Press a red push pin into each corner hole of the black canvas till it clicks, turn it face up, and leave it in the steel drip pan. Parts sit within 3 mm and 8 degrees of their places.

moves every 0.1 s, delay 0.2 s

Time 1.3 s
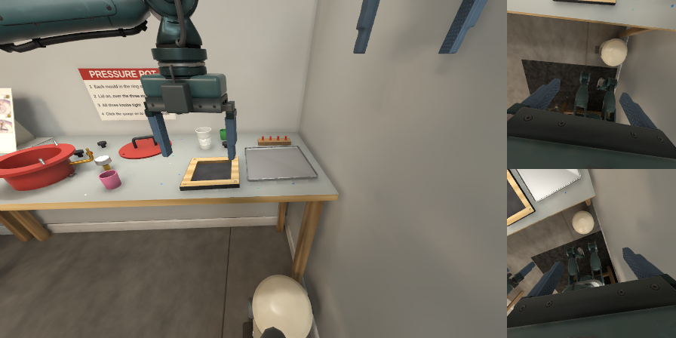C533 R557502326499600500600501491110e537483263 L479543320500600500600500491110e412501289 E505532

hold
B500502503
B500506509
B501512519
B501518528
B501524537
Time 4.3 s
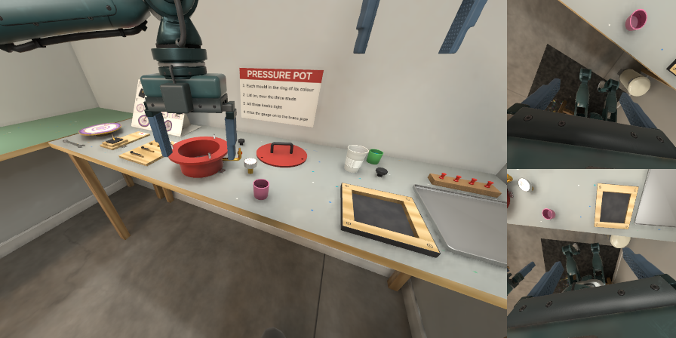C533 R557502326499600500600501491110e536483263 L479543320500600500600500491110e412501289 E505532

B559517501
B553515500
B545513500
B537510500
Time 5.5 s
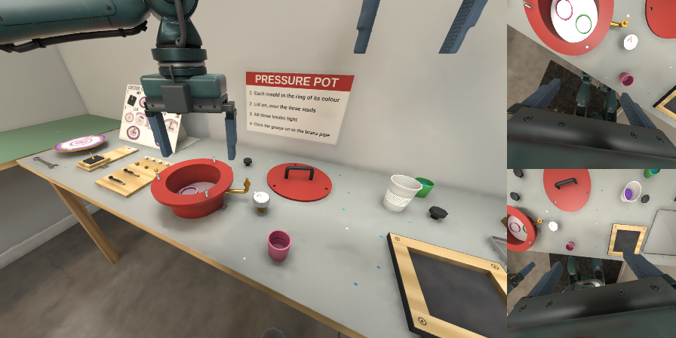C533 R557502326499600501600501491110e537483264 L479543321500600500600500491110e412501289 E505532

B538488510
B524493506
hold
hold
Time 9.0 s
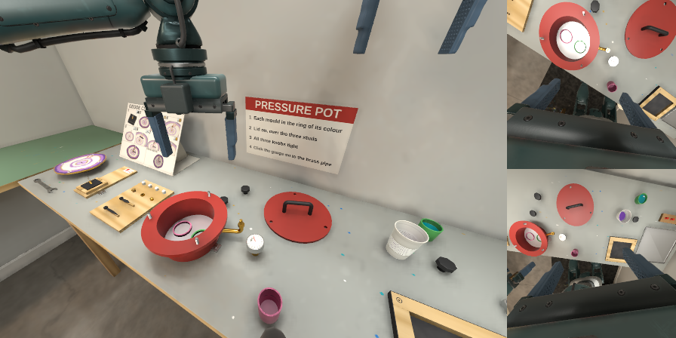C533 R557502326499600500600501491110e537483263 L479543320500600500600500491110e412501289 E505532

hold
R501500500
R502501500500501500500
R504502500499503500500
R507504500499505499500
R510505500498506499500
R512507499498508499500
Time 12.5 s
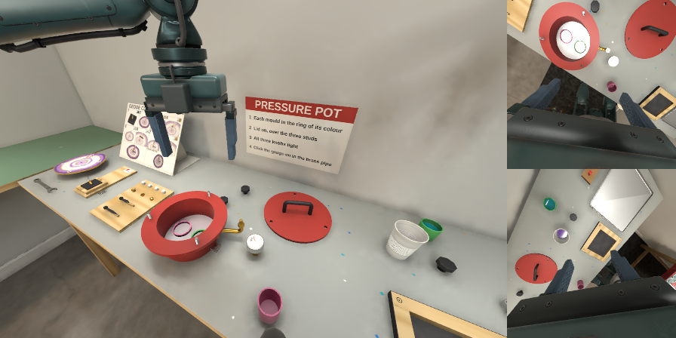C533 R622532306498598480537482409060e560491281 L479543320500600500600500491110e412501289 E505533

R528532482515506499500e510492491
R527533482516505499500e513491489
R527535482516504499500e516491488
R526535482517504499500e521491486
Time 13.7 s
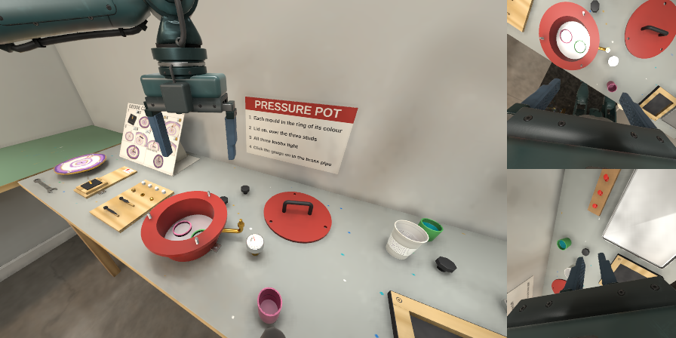C533 R650566288500594534518533407026e582484267 L479543320500600500600500491110e412501289 E505532

R504497500500502498500
R512488499501508493500e489501507
R522474498503514485500e477502513
R530457498506519477500e467504518
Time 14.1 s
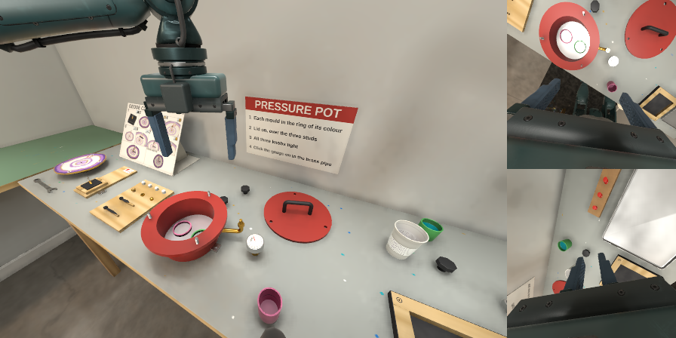C533 R653564288506594534515533407026e580484268 L479543320500600500600500491110e412501289 E505532

R534439498509523471500e459508520
R530423497513524468500e454512521
R520413498516522466500e453515519
R509411498517519467500e455516516
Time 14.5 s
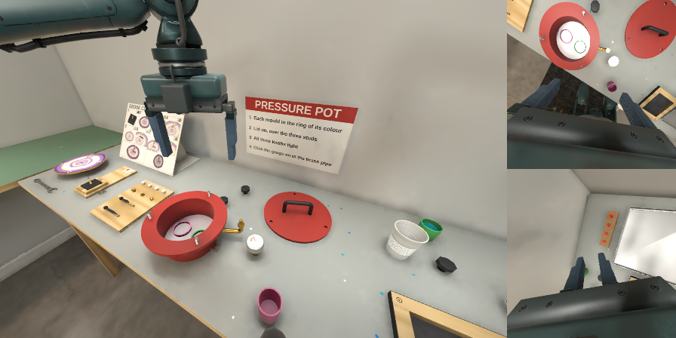C533 R666539287552577537500543410026e564487276 L479543320500600500600500491110e412501289 E505532

R499420498516514472500e462516511
R493439499513509479500e472513507
R494464500508505488500
R498486500503502495500
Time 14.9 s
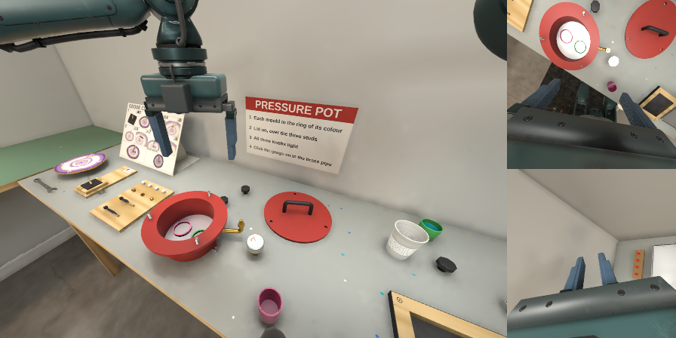C533 R667508286582544536502561421026e550492280 L479543320500600500600500491110e412501289 E505532

hold
hold
hold
Re501503503
R500501499e506514514
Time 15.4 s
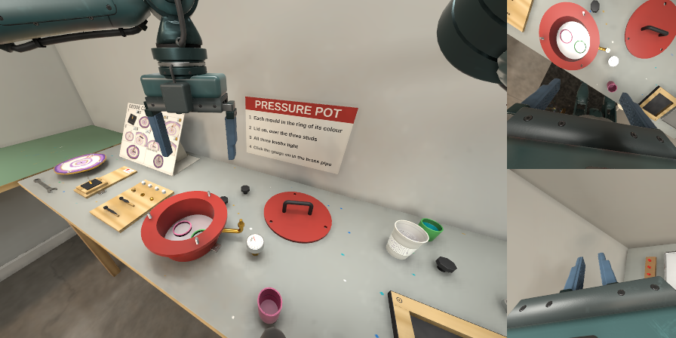C533 R666502286586536535504565424026e546494281 L479543320500600500600500491110e412501289 E505532

Re512527526
Re517534530
R500500501501501500500e521537528
R500499500e524538524
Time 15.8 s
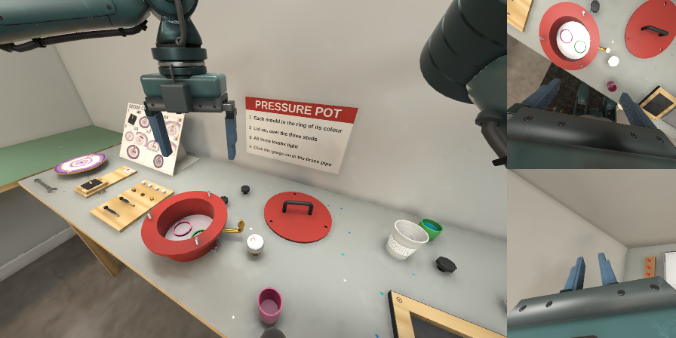C533 R666502286586536535504564424026e548500287 L479543320500600500600500491110e412501289 E505532

Re528537520
Re532538517
Re535538513
Re537539509
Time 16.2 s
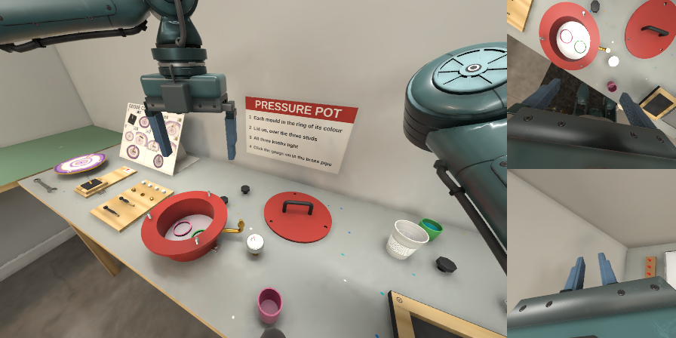C533 R666502286587536535503565424026e562520299 L479543320500600500600500491110e412501289 E505532

Re539537504
R500500500e540534499
Re542532494
R501499500e543532490
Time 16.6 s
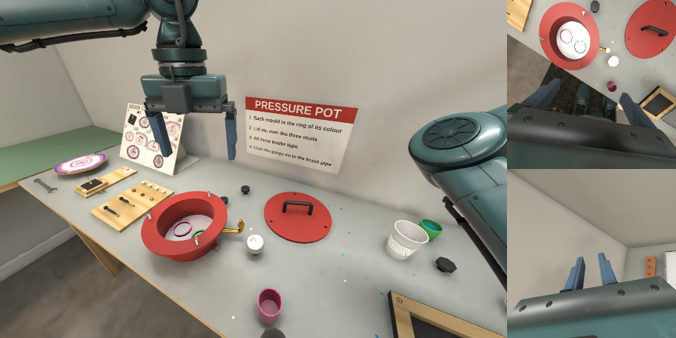C533 R666502286587536534503565424026e578536301 L479543320500600500600500491110e412501289 E505532

Re543528486
Re541524482
R500500500e538522480
Re524513486
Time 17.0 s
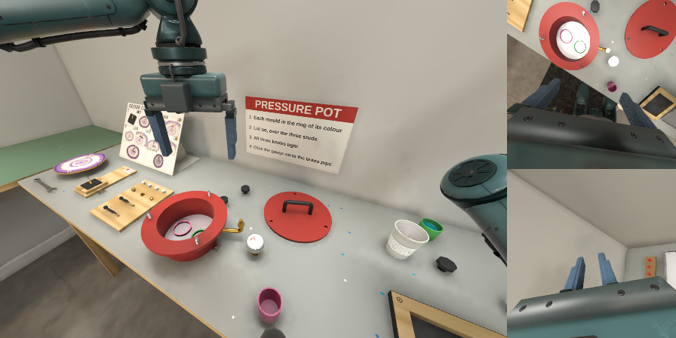C533 R666502286587537534503565424026e596549296 L479543320500600500600500491110e412501289 E505533

hold
hold
hold
hold
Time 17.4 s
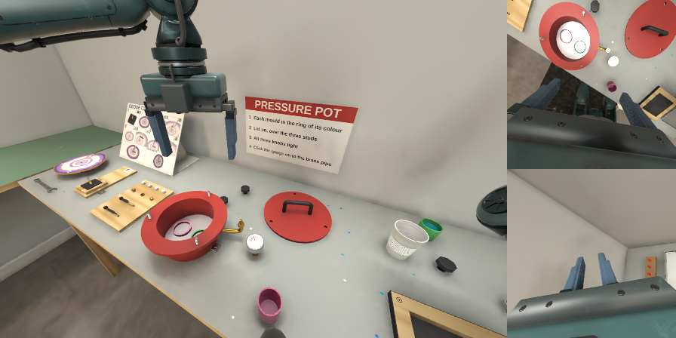C533 R666502286586537534503565424026e602551292 L479543320500600500600500491110e412501289 E505532

R489499516496497494500e479507512
R478497533492495488500e461513520
R472496541489494486500e463519516
R472497540489494486500
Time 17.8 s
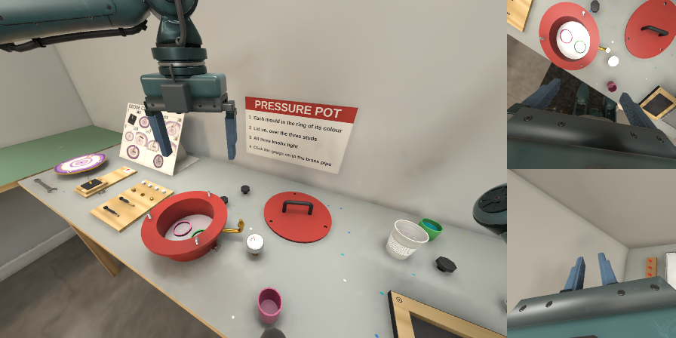C533 R663502291587533536509562422026e594554297 L479543320500600500600500491110e412501289 E505532

R474498539490494486500
R474497540490494486500
R473496540489494486500
R472497540489494486500
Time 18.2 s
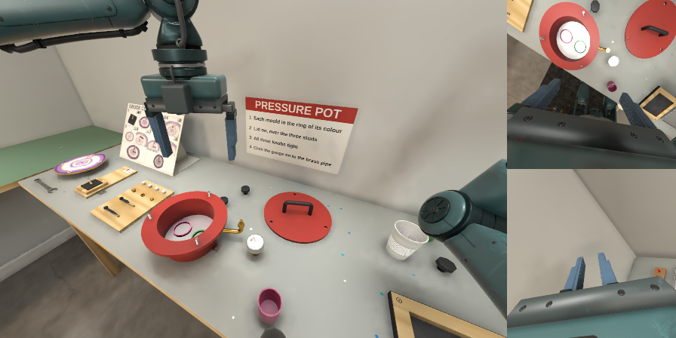C533 R651501308590520539527545415026e586564298 L479543320500600500600500491110e412501289 E505532

R473497540490494487500
R473497540490494487500
R472497540490494486500
R472497540489494486500
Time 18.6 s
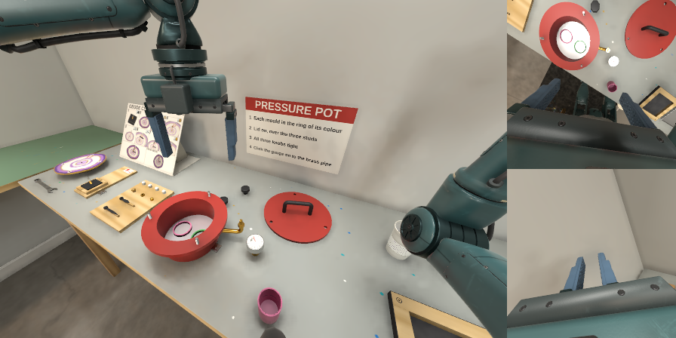C533 R639499325589508545542524412026e582570298 L479543320500600500600500491110e412501289 E505532

R473497540489493486500
R472498540490493486500
R472498540490494486500
R474497537491494487500
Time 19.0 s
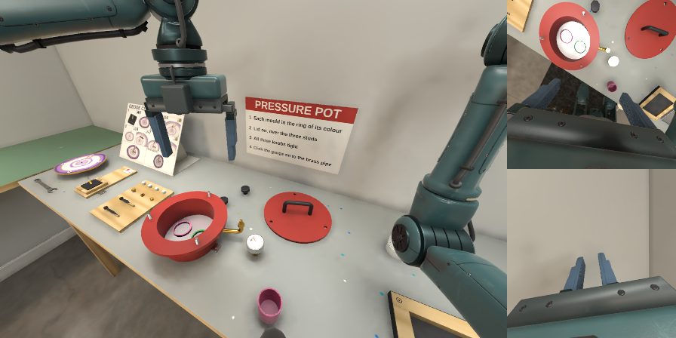C533 R627498342585497552552500415026e579574297 L479543320500600500600500491110e412501289 E505532

R484498523494496492500
hold
hold
hold
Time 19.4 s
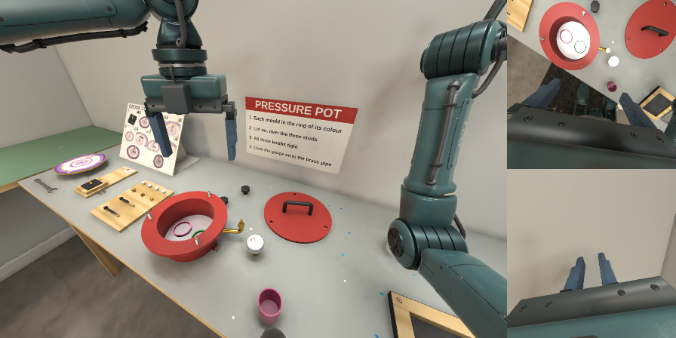C533 R618497354581491558556483419026e578573297 L479543320500600500600500491110e412501289 E505532

R500500500
hold
Re513497498
Re529494494
